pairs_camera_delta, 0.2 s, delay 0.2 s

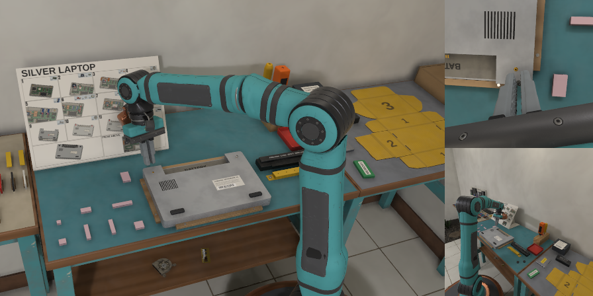R -216 35 1421, 10 92 38, -79 31 -53, 8. Camera 994, 11 -78 -62

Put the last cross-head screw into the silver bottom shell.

position x=+12 y=+20 z=+4 rotation rx=+0.1 ry=+0.0 rz=+0.0 grip=-8
